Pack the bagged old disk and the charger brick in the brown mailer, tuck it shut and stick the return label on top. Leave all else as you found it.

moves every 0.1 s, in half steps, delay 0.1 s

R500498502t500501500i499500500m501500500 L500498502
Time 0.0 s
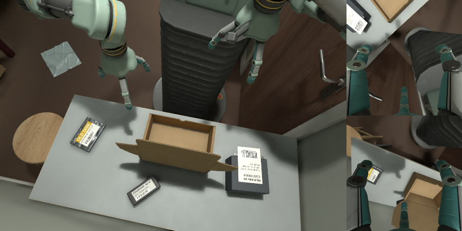C567 R466640337500600500594500467142t500418647i571541647m429541647e411593377 L548613345500600500406500533142t500582647i571459647m429459647e604572308

R484510490500506500500t500509500i492496500m508496500
R459532472500518500500t500512500i490494500m510494500
R435550455500528500500t500511500i491494500m509494500
R424558446500532500500t500505500i501500500m499500500
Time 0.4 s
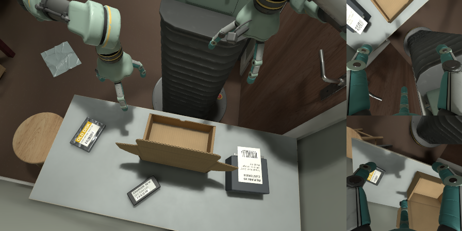C567 R462643333500600501592500461127t500428647i562536647m438536647e410595378 L548613345500600500406500533142t500582647i571459647m429459647e604571308

R422558447498532500500t500504502i491495502m509495502
R424558446498532500500t500497500i497498500m503498500
R425556446498532502500t500500499i498499499m502499499 L503498504
R425556446498532502500t500502498i501501498m499501498
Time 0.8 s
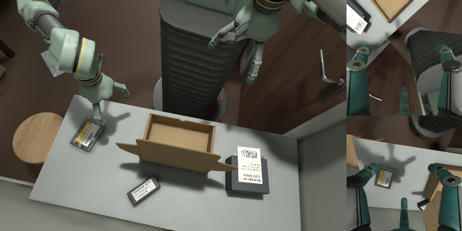C567 R448654323501600501582500443117t500431648i557532648m443532648e409601381 L548613345500600500406500533142t500582647i571459647m429459647e604572308

R425556446498532502500t500506500i494497500m506497500
R425558446498534500500t500516501i479488500m521488500
R425558446498534500500t500499500i501500500m499500500
R425556446498532500500t500496499i507504499m493504499
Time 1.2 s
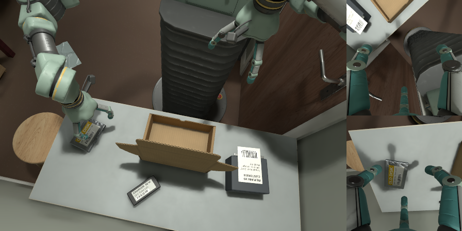C567 R434665313501600500569500427094t500441648i546527647m454527647e410606380 L548613345500600500406500533142t500582647i571459647m429459647e604572308

R442542460500524502500t500492499
R469522478
R493504495498504502500
hold
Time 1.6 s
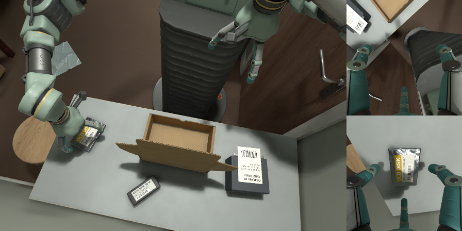C567 R424673306500600501558501419116t500434647i557533647m443533647e414610376 L548613345500600500406500533142t500582647i571459647m429459647e604572308

R503496504498500500500
hold
R500516502
R502542500t500502500i499499500m501499500
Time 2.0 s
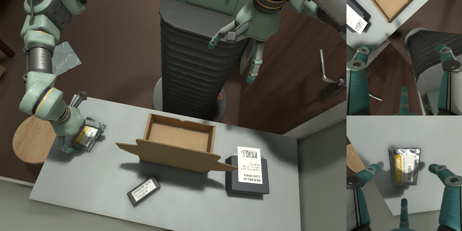C567 R424673306500600500558500419116t500434647i557533646m443533646e414611376 L548613345500600500406500533142t500582647i571459647m429459647e604571308

R502558502t500511500i492495500m508495500
R502558502t500513500i489494500m511494500
R502538502i489494500m511494500
R502518502t500505500i495497500m505497500
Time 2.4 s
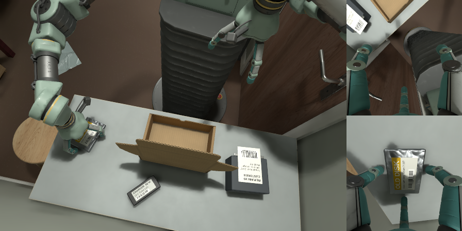C567 R424683306500600500558500419096t500445647i549528646m451528646e416616376 L548613345500600500406500533142t500582647i571459647m429459647e604572308

R502502502t500492500i499499500m501500500
Rt500499501i491494500m508495500
Rt500507500i482489498m517490498
Rt500516499i477487496m523487496
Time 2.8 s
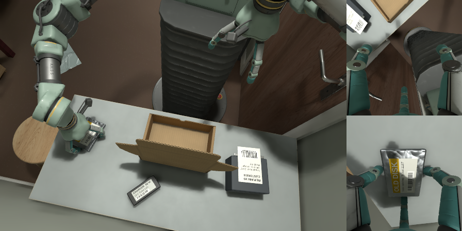C567 R425684306500600500558500419091t500442647i545526646m456525646e416617376 L548613345500600500406500533142t500582647i571459647m429459647e604572308

Ri481489497m520489497
Ri481489497m519490497
R503494504i482489497m518490497
Rt500513500m517490497
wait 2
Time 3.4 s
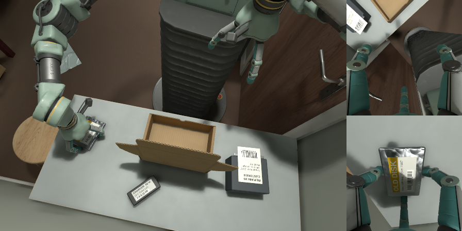C567 R425684306500600500558500419088t500443647i543525646m458524646e416617376 L548613345500600500406500533142t500582647i571459647m429459647e604572308

R505466503500498500500
R513442506500494500500
R530434510500482500500i483488497m517491497
R549448515500470500500
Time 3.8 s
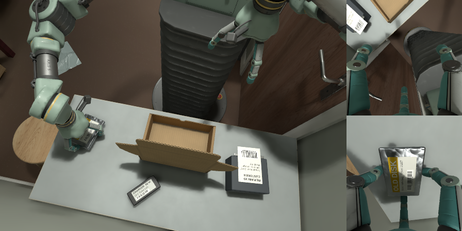C567 R426678307500600500560500420088t500443647i543525646m458523646e415615377 L548613345500600500406500533142t500582647i571459647m429459647e604572308

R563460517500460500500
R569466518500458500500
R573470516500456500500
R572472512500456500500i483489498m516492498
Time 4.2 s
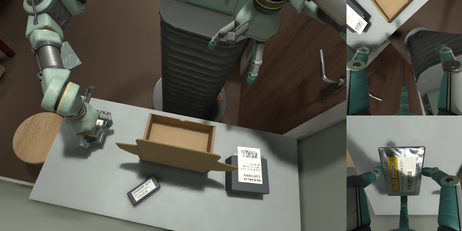C567 R437672309500600500577500437087t500443647i543524646m458523646e414610377 L548613345500600500406500533142t500582647i571459647m429459647e604572308

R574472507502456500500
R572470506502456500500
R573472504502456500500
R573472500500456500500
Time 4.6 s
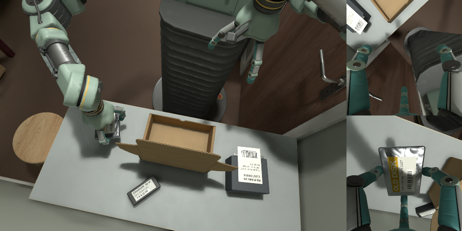C567 R451666310500600500593500464084t500443647i542526647m462522646e417606372 L548613345500600500406500533142t500582647i571459647m429459647e604572308

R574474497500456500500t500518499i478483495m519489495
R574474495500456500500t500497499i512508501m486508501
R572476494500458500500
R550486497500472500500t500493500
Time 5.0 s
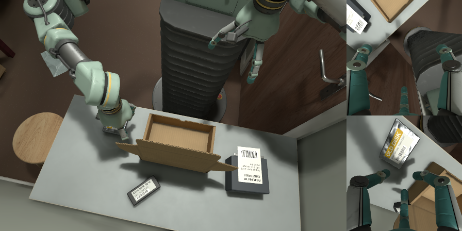C567 R463663310500600500599500487063t500455646i532517646m469518645e420604367 L548613345500600500406500533142t500582647i571459647m429459647e604572308

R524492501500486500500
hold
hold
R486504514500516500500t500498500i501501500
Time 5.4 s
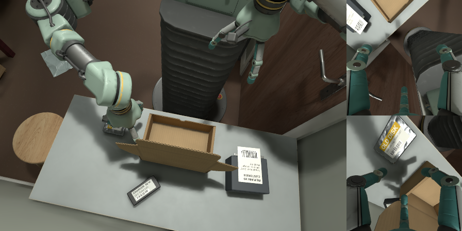C567 R468661309500600500600500497084t500450646i543525646m457525646e424602364 L548613345500600500406500533142t500582647i571459647m429459647e604572308

R473508524500532500500t500490500i508505500m492505500
R462514534500542500500t500484500i514508500m486508500
R460514532500544500500
R460518532500544500500m493504500
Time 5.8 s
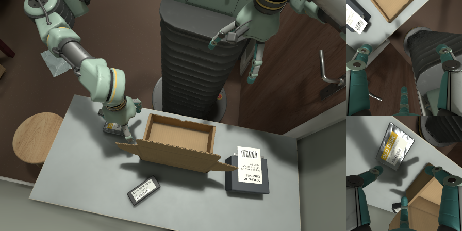C567 R463663313500600500598500479107t500438647i553531647m447531646e420604367 L548613345500600500406500533142t500582647i571459647m429459647e604572308

R460520528500544500500
R459522526498544500500
R461524524498544500500
R465528523500544500500
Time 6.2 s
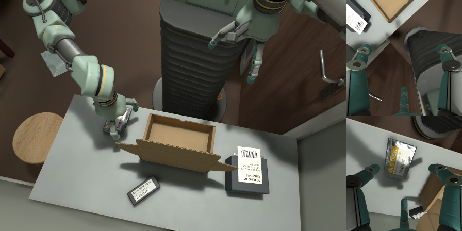C567 R455668318500600500586500449116t500434646i557533646m443533646e414610376 L548613345500600500406500533142t500582647i571459647m429459647e604572308

R469530521500542500500
R480522515500528500500
R491510507500514500500
hold
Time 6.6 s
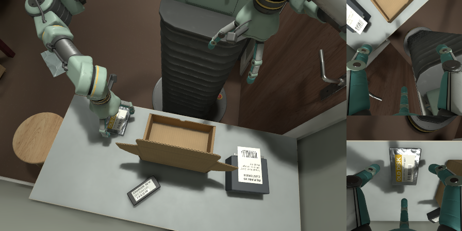C567 R450673321500600500575500434116t500434646i557533646m443533646e412613380 L548613345500600500406500533142t500582647i571459647m429459647e604572308

hold
hold
R502524502
R502550502t500506500i496498500m504497500
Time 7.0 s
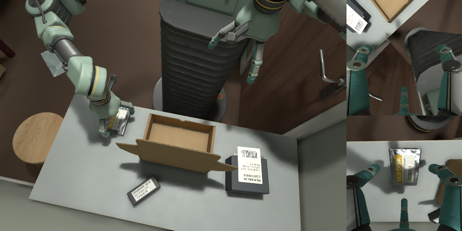C567 R450673321500600500575500433116t500434646i557533646m443533646e412613380 L548613345500600500406500533142t500582647i571459647m429459647e604572308

R502564502t500514500i489494500m511494500
R500552502i489494500m511494500
R500532502498500500500i490494500m510494500
Ri495497500m505497500
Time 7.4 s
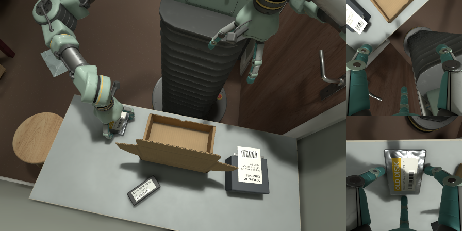C567 R450684321500600500575500433093t500446646i548528646m453527646e414620381 L548613345500600500406500533142t500582647i571459647m429459647e604572308

Rt500494500i496496500
Rt500502501i488492500m511494500
Rt500511500i480487498m519489498
Rt500514500i478487497m521488497
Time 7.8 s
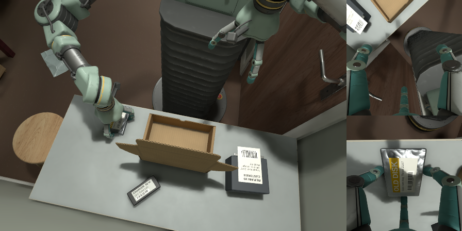C567 R451684321500600500575500433090t500443647i545526647m456525647e414620381 L548613345500600500406500533142t500582647i571459647m429459647e604572308

Rt500514499
R502482502500498500500
R504454499500496500500
R513432494500486500500i481488496
R527430488500474500500
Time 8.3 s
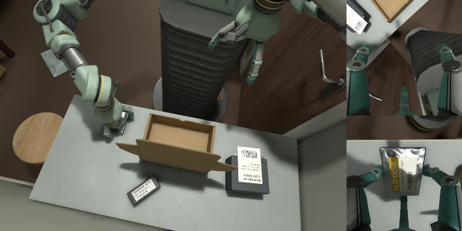C567 R451682321500600500575500434088t500444647i544525647m457523647e413619380 L548613345500600500406500533142t500582647i571459647m429459647e604572308

R540438482500464500500
R545444479500458500500
R547446477500454500500
R547452479500454500500
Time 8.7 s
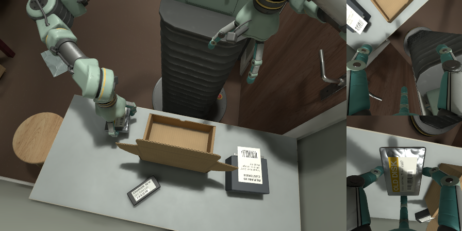C567 R456671318500600500587500450088t500444647i544525647m457523647e415611375 L548613345500600500406500533142t500582647i571459647m429459647e604572308

R549456479500454500500
R553462478500456500500
R555466476500456500500
R557472478500454500500
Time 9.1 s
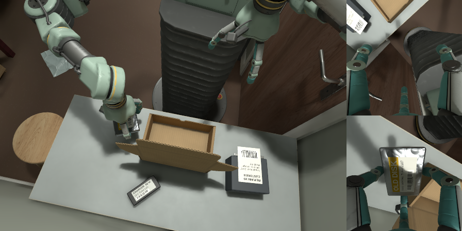C567 R465663313500600500597500477088t500444647i544525647m457523647e420605368 L548613345500600500406500533142t500582647i571459647m429459647e604572308

R559480477500454500500
R563488477500454500500i481487496m518490496
R565492476500456500500
R568494478498456500500
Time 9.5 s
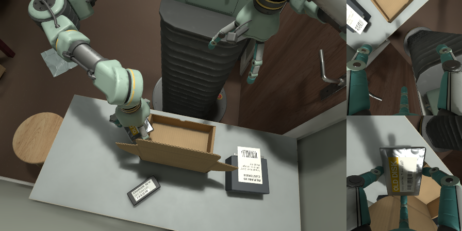C567 R477659308500600500600500509088t500443647i544525647m458523647e430600358 L548613345500600500406500533142t500582647i571459647m429459647e604571308

R568498482498456500500
R568500482500454500500
R566502482500454500500
R566502484500454500500
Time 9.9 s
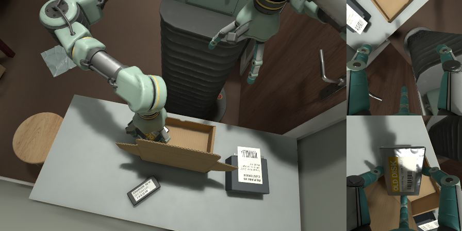C567 R488659305500600500594500533088t500443647i544524647m458523646e437599353 L548613345500600500406500533142t500582647i571459647m429459647e604571308

R567504486498456500500
R569504486498456500500
R569504488500454500500
R569504486500454500500
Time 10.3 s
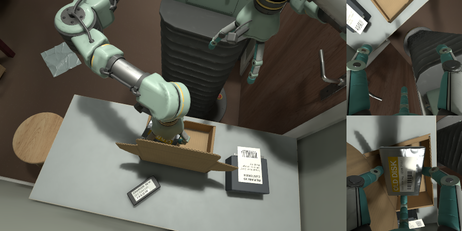C567 R500661301500600500581500559088t500443647i544524647m458523646e447598348 L548613345500600500406500533142t500582647i571459647m429459647e604571308

R555502490500464500500i481487497m517490497
R532500495498480500500
hold
hold
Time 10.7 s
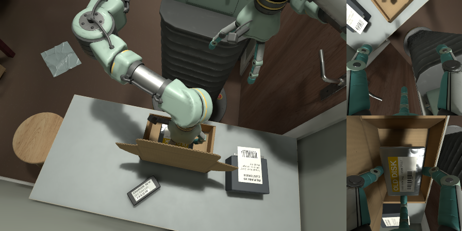C567 R511662299500600500565500576088t500443647i545524647m458523646e457597344 L548613344500600500406500533142t500582647i571459647m429459647e604571308

R496496503500500498500
hold
hold
hold
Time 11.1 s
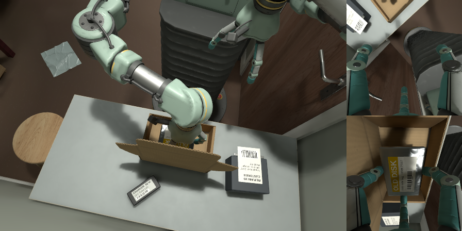C567 R511662299500600500565500576088t500443647i545524647m458523646e456598344 L548613345500600500406500533142t500582647i571459647m429459647e604571308

Ri482487497m516489497
R499498504
R497498505
hold
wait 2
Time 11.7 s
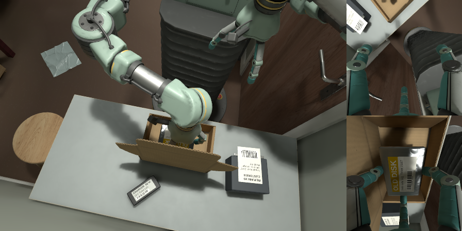C567 R511662299500600500565500576088t500443647i545524647m458522646e456598344 L548613345500600500406500533142t500582647i571459647m429459647e604572308

R507516505
R513538506
R511564506
R505574503
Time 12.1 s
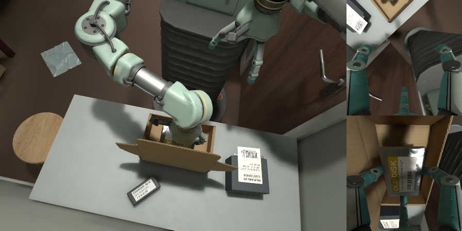C567 R512666299500600500565500576088t500443647i545524647m457522646e457600344 L548613345500600500406500533142t500582647i571459647m429459647e604572308

R500576502
R498568502
R498552502
R499536504t500511500i487490498m512492498
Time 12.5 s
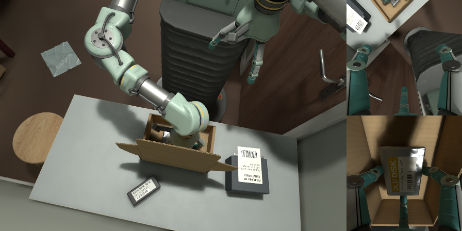C567 R512680299500600500565500576088t500443647i545524647m457522646e459609345 L548613345500600500406500533142t500582647i571459647m429459647e604572308

R501518504t500504500i495496500m504497500
R500506502t500499500i501500500m499500500
Rt500498500i502501500m498501500
R498500502t500497500i502502500m497502500
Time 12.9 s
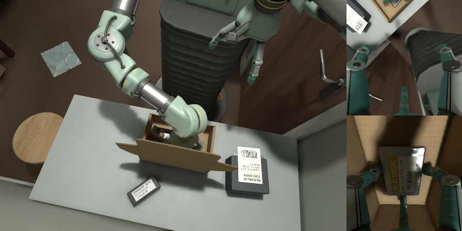C567 R512684299500600500565500576091t500441647i546525647m457523647e460612345 L548613345500600500406500533142t500582647i571459647m429459647e604571308

Rt500496500i503502500m496502500
Rt500494500i508506500m491506500
R499500504500500500500t500498500i509507500m492506500
Rt500502500i509507500
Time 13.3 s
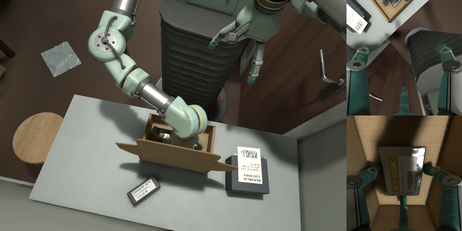C567 R512684299500600500565500576102t500436647i550527647m450527647e460612345 L548613345500600500406500533142t500582647i571459647m429459647e604572308

R499474504i507506500m498503500
R499432504
R499396506i499500500
R498384514i497497500
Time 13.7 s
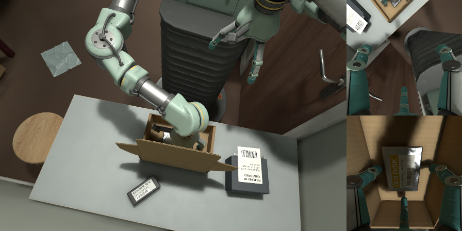C567 R512677299500600500565500576110t500439647i557534647m447530647e459609345 L548613344500600500406500533142t500582647i571459647m429459647e604572308

R493392537i496497500
R487404565e453450513
R482416587
R480422600
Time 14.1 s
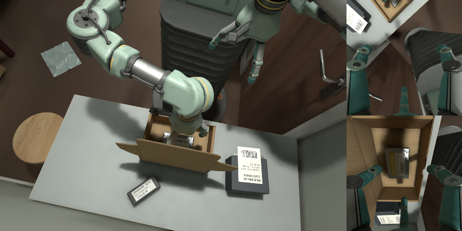C567 R511659307500600499565500576107t500439647i554531647m447531647e453597345 L548613345500600500406500533142t500582647i571459647m429459647e604572308

R482440583
R489466550
hold
hold
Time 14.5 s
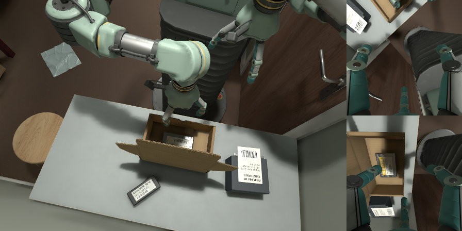C567 R508649319500600499565500576107t500439647i554531647m447531647e445591349 L548613345500600500406500533142t500582647i571459647m429459647e604572308

hold
hold
hold
B500499501
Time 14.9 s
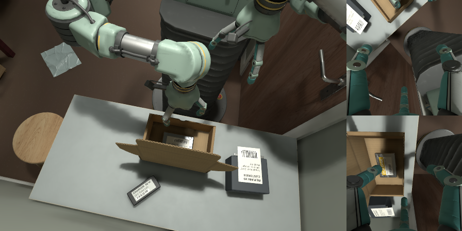C567 R508650319500600500565500576107t500439647i553531647m447531647e445591349 L548613344500600500406500533142t500582647i571459647m429459647e604572308

B500494507
B501485519
B502473533
R493498505 B503463545
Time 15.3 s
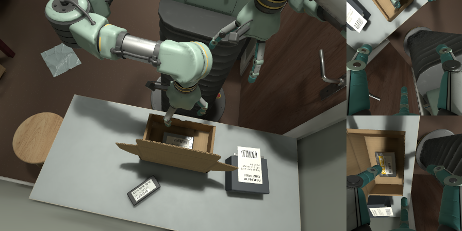C567 R509649319500600500562500578107t500439647i553531647m447531647e444591347 L548613346500600500404500530142t500582647i571459647m429459647e604572310

B504454555
B505447564
B506441571
B507438576
